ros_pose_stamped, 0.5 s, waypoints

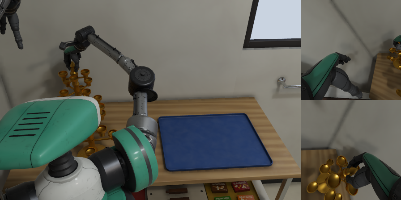R 696 -253 299, 0 0 -100, 96 27 0, 20, tips 14 32 123, 24 67 125, 6 67 125, -10 41 60, -21 40 54. L 479 -4 586, 11 3 -99, -95 -28 -12, 96, tips 15 12 123, 21 -106 124, 4 -106 125, -13 -107 122, -28 -104 102. Base. Camera -484 89 967, 68 -44 -58, -54 -84 1
right_pose: {position: {x: 0.6960, y: -0.2527, z: 0.2986}, orientation: {x: -0.606, y: -0.796, z: 0.001, w: 0.001}}
right_gripper: {position: 0.0196}
right_thumb: {thumb_x: 0.0142, thumb_y: 0.0323, thumb_z: 0.1234}
right_index: {index_x: 0.0242, index_y: 0.0669, index_z: 0.1251}
right_middle: {middle_x: 0.0062, middle_y: 0.0668, middle_z: 0.1249}
right_ring: {ring_x: -0.0099, ring_y: 0.0405, ring_z: 0.0595}
right_little: {little_x: -0.0209, little_y: 0.0400, little_z: 0.0542}
left_pose: {position: {x: 0.4788, y: -0.0044, z: 0.5861}, orientation: {x: -0.800, y: 0.597, z: -0.034, w: 0.047}}
left_gripper: {position: 0.0960}
left_thumb: {thumb_x: 0.0151, thumb_y: 0.0120, thumb_z: 0.1231}
left_index: {index_x: 0.0211, index_y: -0.1057, index_z: 0.1242}
left_middle: {middle_x: 0.0040, middle_y: -0.1062, middle_z: 0.1253}
left_ring: {ring_x: -0.0125, ring_y: -0.1069, ring_z: 0.1216}
left_little: {little_x: -0.0281, little_y: -0.1044, little_z: 0.1022}
base: {forward: 0.0000, left: 0.0000, turn_left: 0.000}

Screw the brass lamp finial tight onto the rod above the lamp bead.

right_pose: {position: {x: 0.6960, y: -0.2502, z: 0.2990}, orientation: {x: -0.921, y: -0.391, z: 0.003, w: -0.002}}
right_gripper: {position: 0.0050}
right_thumb: {thumb_x: 0.0168, thumb_y: 0.0461, thumb_z: 0.1188}
right_index: {index_x: 0.0230, index_y: 0.0598, index_z: 0.1234}
right_middle: {middle_x: 0.0061, middle_y: 0.0599, middle_z: 0.1227}
right_ring: {ring_x: -0.0098, ring_y: 0.0421, ring_z: 0.0560}
right_little: {little_x: -0.0212, little_y: 0.0408, little_z: 0.0510}
left_pose: {position: {x: 0.4781, y: -0.0039, z: 0.5864}, orientation: {x: -0.800, y: 0.597, z: -0.035, w: 0.047}}
base: {forward: 0.0001, left: 0.0000, turn_left: 0.000}
